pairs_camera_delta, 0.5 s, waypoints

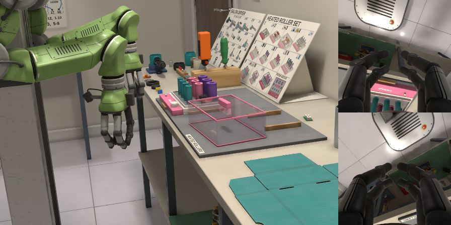R -133 78 1238, 6 95 29, 31 -30 90, 9, tips 18 -12 147, 18 12 146, -18 12 146, -18 -13 147. L -125 -59 1576, 7 95 30, -45 -23 86, 21, tips 18 19 146, 18 -19 147, -18 -19 146, -18 19 146. Base. Camera 1245, -6 -95 -29

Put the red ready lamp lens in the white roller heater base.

R: position x=+0 y=+0 z=+0 rotation rx=+0.3 ry=-0.1 rz=+0.8 thumb thumb_x=+0 thumb_y=+0 thumb_z=+0 index index_x=+0 index_y=+0 index_z=+0 middle middle_x=+0 middle_y=+0 middle_z=+0 ring ring_x=+0 ring_y=+0 ring_z=+0 | L: position x=+39 y=-46 z=-8 rotation rx=+2.3 ry=+34.2 rz=+9.9 grip=+1 thumb thumb_x=+0 thumb_y=+0 thumb_z=+0 index index_x=+0 index_y=-1 index_z=+0 middle middle_x=+0 middle_y=+0 middle_z=+0 ring ring_x=+0 ring_y=+1 ring_z=+0 | base forward=+0 left=+0 turn_left=+0.0
